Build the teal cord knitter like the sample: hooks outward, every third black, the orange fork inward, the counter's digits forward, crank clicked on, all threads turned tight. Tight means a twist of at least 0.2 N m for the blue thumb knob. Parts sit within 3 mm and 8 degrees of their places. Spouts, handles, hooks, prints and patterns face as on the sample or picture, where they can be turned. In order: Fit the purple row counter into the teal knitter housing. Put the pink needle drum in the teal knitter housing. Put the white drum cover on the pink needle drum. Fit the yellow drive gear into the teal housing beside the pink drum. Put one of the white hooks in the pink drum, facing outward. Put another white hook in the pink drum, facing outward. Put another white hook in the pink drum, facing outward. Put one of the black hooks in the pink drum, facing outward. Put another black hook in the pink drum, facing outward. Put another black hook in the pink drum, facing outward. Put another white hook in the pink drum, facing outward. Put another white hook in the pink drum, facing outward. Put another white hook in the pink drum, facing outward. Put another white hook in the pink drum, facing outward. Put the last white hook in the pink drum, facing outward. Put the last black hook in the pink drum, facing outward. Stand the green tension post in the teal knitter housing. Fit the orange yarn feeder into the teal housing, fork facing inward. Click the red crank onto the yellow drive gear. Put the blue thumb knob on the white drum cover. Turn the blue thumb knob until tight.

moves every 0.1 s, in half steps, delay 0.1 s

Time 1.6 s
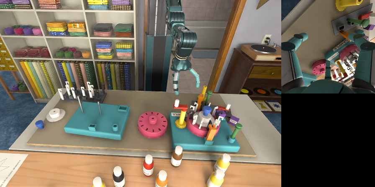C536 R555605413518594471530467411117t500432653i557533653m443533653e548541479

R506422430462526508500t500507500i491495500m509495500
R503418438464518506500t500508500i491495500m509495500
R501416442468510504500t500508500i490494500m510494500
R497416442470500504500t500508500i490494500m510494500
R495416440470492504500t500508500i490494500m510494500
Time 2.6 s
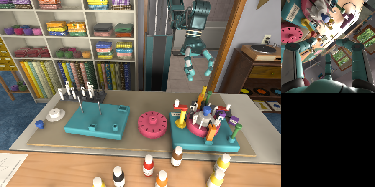C536 R554569381504562421524423441055t500457653i528516653m472516653e552539478

Rt500502499i497498499m503498499
Rt500506498i489494496m511494496
Rt500504500i499500500m501500500
Rt500506499i495497498m505497498
Rt500513497i488493495m512493495
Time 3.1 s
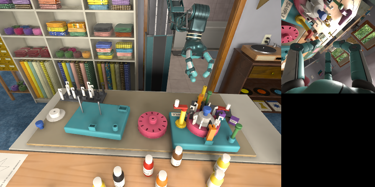C536 R554569379503557418522419445038t500468652i522513651m478513651e552542480

Rt500499500i503501501m498501501e502506498
Rt500498501i507504502m493504502e502510498
R500498498t500495502e502516496
R500496498e502518494
Ri502501501m498501501e502522492
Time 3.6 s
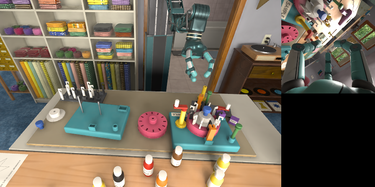C536 R554569379503557418522419445041t500470652i525514652m476514652e552543479

Re502524492
Re502526490
Re502526490
Re502526490
Re502524490
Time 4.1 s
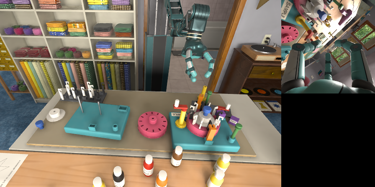C536 R554569379503557418522419445043t500470652i526515653m474515653e552550477

Re502522490
R500500500e502520490
Re502518492
Re500514494
R500500500e500510496
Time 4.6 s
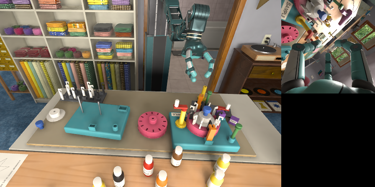C536 R554569379503557418522419445043t500470652i526515653m474515653e552555474

Re500508498
R500502500
hold
hold
B502500499
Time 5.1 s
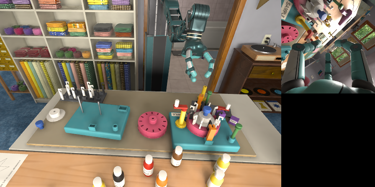C536 R554569379503557418522419445043t500470652i526515653m474515653e552557473

B509500492
B522500480
R498504494 B537499466
R497508488 B550498455
R495510488 B558497448
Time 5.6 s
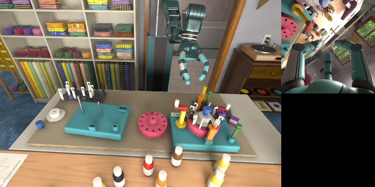C536 R543569369498556417519419444043t500470652i526515653m474515653e548557465

R494506492500500500500 B562497445
B564497444
B561497447
B554497452
B544498460
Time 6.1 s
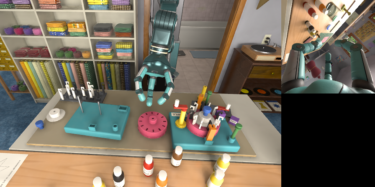C536 R503570340481557420507419441043t500470652i526515653m474515653e528557435

R502498504 B532499473
B517499486
R508494508
hold
hold
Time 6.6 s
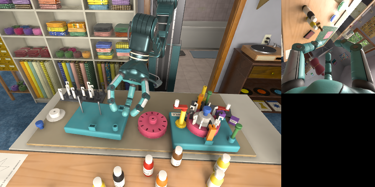C536 R488570332476557421503419441043t500470652i526515653m474515653e518557422

hold
hold
hold
hold
hold
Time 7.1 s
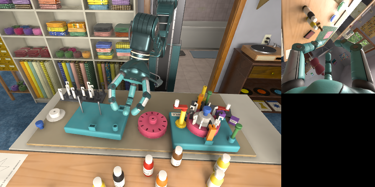C536 R488570332476557421503419441043t500470652i526515653m474515653e518557422

R514494499496502498500 B500500500
R529492489492504494500
R549496482489508487500
R567498479489510483500
R585502482489514477500
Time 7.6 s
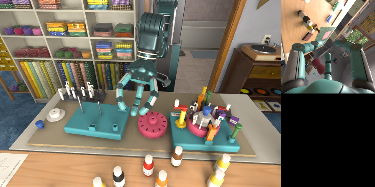C536 R496569330476553419495416446043t500470652i526515653m474515653e520558422

R599504483489518471500
R605508485494520468500
R607512489500520464500
R604516497506518464500
R602520505510518466500
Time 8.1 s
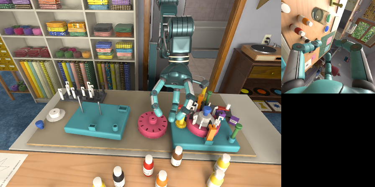C536 R522571327477556420464419453043t500470652i526515653m474515653e532559421

R601522513514520469500
R601526519516520469500
R601528525517518471500
R597530531519518473500
R594530537521518475500
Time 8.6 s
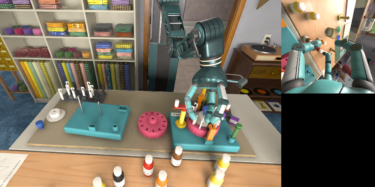C536 R549578331482572433436439453043t500470652i526515653m474515653e542557420

R592532541521518475500
R588532544523518477500
R586532548523518479500
R585532552525516481500
R583532554527516483500
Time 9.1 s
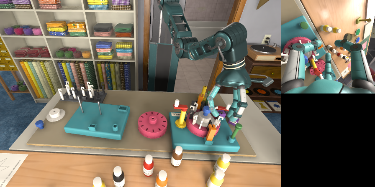C536 R572587344488586451418463455043t500470652i526515653m474515653e552558422

R579532558527516483500
R577534560527516485500
R575536564527514487500
R573538566529514487500
R569544566529514489500
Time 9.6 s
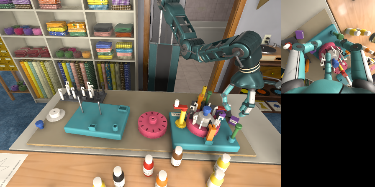C536 R593596360494597475409485461043t500470652i526515653m474515653e560561425

R563548565528512491500
R555556559526510493500
R544562550522510493500
R526560533514506497500
R515554519506502498500
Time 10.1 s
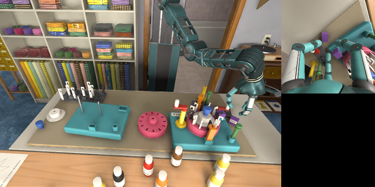C536 R608610376499600498405499469043t500470652i526515653m474515653e566565430

R506540506502500498500
R500528502
R498514498
hold
hold
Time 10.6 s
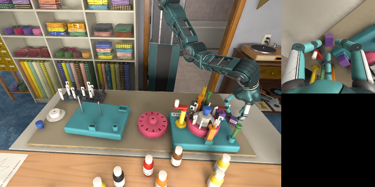C536 R609618377500600500405500470043t500470652i526515653m474515653e566567432

hold
R500510498
R498520494
R498528494
R500530498
R500528500
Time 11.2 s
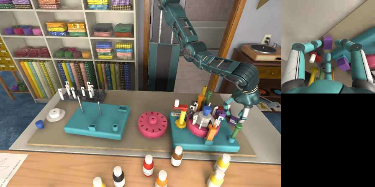C536 R609623376500600500405500469043t500470652i526515653m474515653e566566431

R500522502
R500512500
hold
hold
R500500500t500502500i497498500m503498500
Rt500505500i495497500m505497500
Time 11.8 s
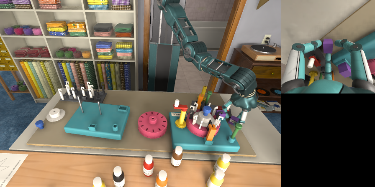C536 R609626376500600500405500469043t500470652i526515653m474515653e566566431

hold
Rt500505500i495497500m505497500
Rt500505500i495497500m505497500
Rt500505500i495497500m505497500
Rt500499500i499500500m505497500
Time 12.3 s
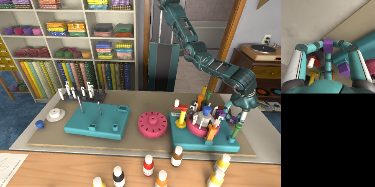C536 R609626376500600500405500469028t500477653i520511653m481511653e566566431

Rt500509496i488493494m512493494
Rt500519490i476486485m523487485
Rt500520490i475485484m522487485
Rt500518492i478487487m519489488
Ri478487487
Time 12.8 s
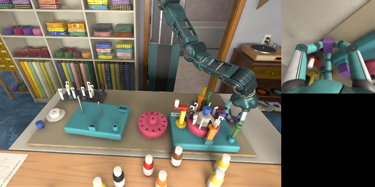C536 R609627376500600500405500469023t500478652i518510652m485509651e566566431

hold
Ri478487487
hold
R500496500
R500482500
R500466500i479486487m518489489
R500444500500502500500i479486487
R502424498i479486487
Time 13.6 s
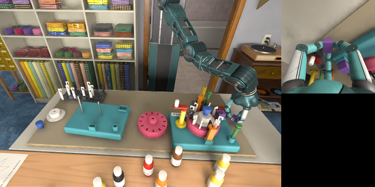C536 R609623376500600500405500469023t500478652i518510652m485509651e566566431

R504404494500502498500i479486487m518489489
R506394492502502496500i479485487m518489489
R506386490502504494500i479485487m518489489
R506388494502504494500t500519491i478484486m519488488
R500398500i478484486
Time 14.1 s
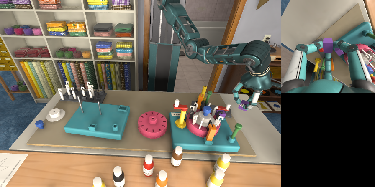C536 R610598375503600500404503472023t500478652i518510652m485509651e567560428

R496410506500500502500i478484485
R494430510500498506500i478484485
R493452512498494508500i478484485
R494476506i478484486
R498492502i478484486m519488488
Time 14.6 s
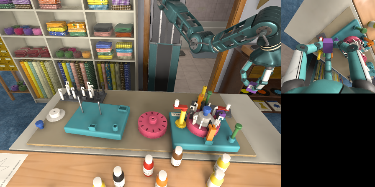C536 R609577376501600500404501471023t500478652i518510652m485509651e569552424

R498500500502500502500i478483486m519488488
Ri478483486
Ri478483486
Ri479483485m519488488
Ri479483485m519488488 B500500493
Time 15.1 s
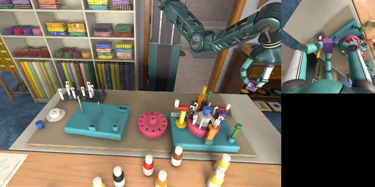C536 R609576376500600500405500470023t500478652i518510652m485509651e569551424

Ri479483485m519488488 B500500482
Ri479483486m518488489 B500500467
R496500498i479483486m518488489 B500500455
Rt501519491i479482486m518488489 B500500444
R496498500i479482486m518488489 B500500435
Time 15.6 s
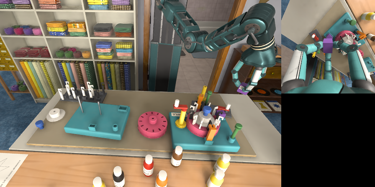C536 R595577370499600500402499480023t500478652i518510652m485509651e562551422

R498498500i479482486m518488489 B500500428
Rt501519490i479482485m518488488 B500500423
R498500500t501519490i479482485m518488488 B500500421
Ri479482486m518488489 B500500421
Rt501519491i479482486m518488489 B500500424
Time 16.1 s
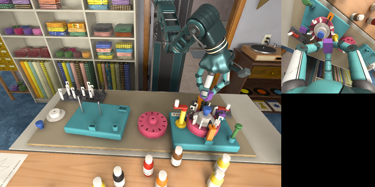C536 R553576361500600500400500507023t500479651i518510652m485509651e537551420

Ri479482485m518488489 B500500430
Ri479482485m518488489 B500500437
Rt501519490i479482485m518489489 B500500446
Rt501519490i479481485m517489489 B500500456
R504500500t501520490i479481485m517489489 B500500469
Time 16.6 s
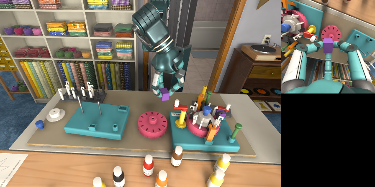C536 R517576363500600500405500530023t500479652i518510652m485509651e514551424

Rt501520490i479481485m517489489 B500500483
Rt501520490i479481485m517489489 B503500491
R504498498t501520490i478481484m518488489 B513500483
R500500498t501521490i478481484m518488489 B528499465
R490502498t501521489i477480483m519488488 B540498449
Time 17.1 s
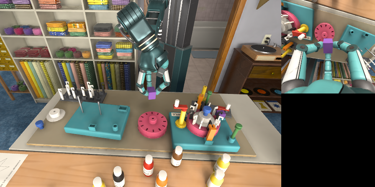C536 R506576363499600500407499537023t500479651i518510652m485509651e506551425

R480506495t501522489i477480483m519488488 B545498444
Rt501522488i476479482m520487487 B541498449
Rt501523488i476479482m520487487 B530499462
Rt501523488i475479481m521487487 B514500482
R520492507t501524486i473478479m522486485
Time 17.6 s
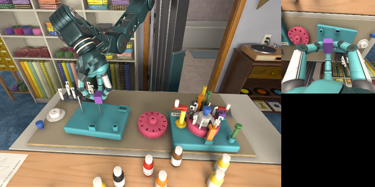C536 R461577360501600501415500552022t500479651i518510652m485509651e473551422

R520494503t501525486i473478479m523486485
R508498500t501525486i472477478m523485484
R494502498t501525486i472477478m523485484
Rt501525486i472477478m523485485
Rt501525486i472477478m523485485
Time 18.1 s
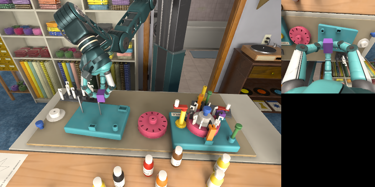C536 R464576360500600500414500552022t500479651i518510652m485509651e473551421

Rt501525486i472477478m523485485
Rt501525486i472477478m523486485
Rt501525486i472477478m523486485
Rt501525486i472477478m523486485
R494500496496496502500t501525486i472477477m522486485
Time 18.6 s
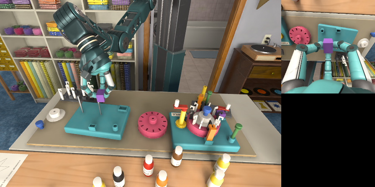C536 R464576360500600500415499552022t500479651i518510652m485509651e473551421

R491498488488490507500t501525486i472477477m522486485
R485496477479480517500t501525486i472477477m522486485
R480496467471468527500t501525486i472477477m522486485
R478496459462456534500t501525486i472476477m522486485
R476494453458448542500t501525486i472476477m522486485
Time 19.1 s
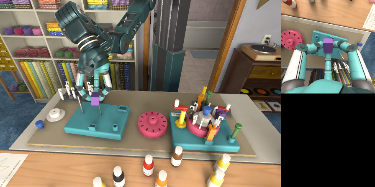C536 R460576354487598482407494536022t500479651i517510652m485509651e474553422

R480486451460444546500t501525486i472476477m522486485
R490482453462444546500t501525486i472476477m522486485
R500478460466446544500t501525486i472476477m522486486
R506478466470448545500t501525486i472476477m522486486
R510476468474448545500t501525486i472476477m522486486
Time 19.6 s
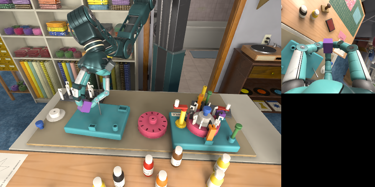C536 R456571341471575440408462496022t500479651i517510652m485509651e477559424

R515478473476448543500t501525486i472476477m522486486
R523478477478448543500t501525486i472476477m521486486
R529480481480448545500t501525486i472476477m521486486
R535482486482448545500t501525486i472476477m521486486
R541484490484446547500t501525486i472476477m521486486
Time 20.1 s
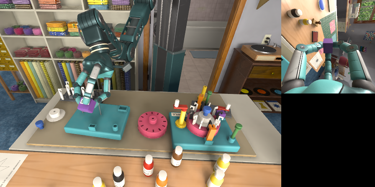C536 R462564334481550415439427470022t500479651i517510652m485509651e480564426

R544490496486444547500t501525486i472476477m521486486
R548492502486440549500t501525486i472476477m521486486
R552500509487438551500t501525486i472476477m521486486
R555504517489436556500t501525486i472476477m521486487
R557512527491434558500t501525486i472475477m521487487
